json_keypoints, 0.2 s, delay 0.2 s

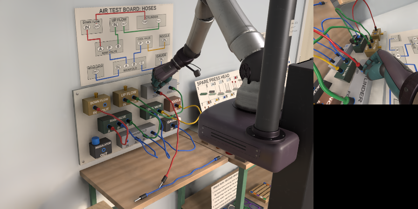R 644 -124 1158, 55 -2 -84, 4 100 0, 0, tips 14 45 121, 17 54 123, 7 44 64, -10 42 57, -22 42 52. Base. Camera -405 790 1604, 71 -62 -35, -66 -75 0
{"arm": {"points": [577.6, -121.4, 1258.5, 643.1, -133.8, 1158.2, 643.9, -113.8, 1158.2], "thumb": [14.0, 45.0, 120.7], "index": [16.5, 54.5, 123.4], "middle": [6.5, 44.2, 64.3], "ring": [-10.0, 42.4, 57.0], "little": [-21.8, 41.6, 52.0]}, "base": [0.0, 0.0, 0.000]}

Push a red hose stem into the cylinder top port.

{"arm": {"points": [569.0, -120.6, 1254.8, 638.2, -140.1, 1157.2, 639.3, -106.1, 1157.1], "thumb": [15.4, 24.4, 125.2], "index": [14.5, 65.3, 125.5], "middle": [6.5, 43.6, 72.3], "ring": [-9.9, 40.9, 64.4], "little": [-21.3, 40.1, 58.6]}, "base": [-0.1, 0.0, -0.001]}
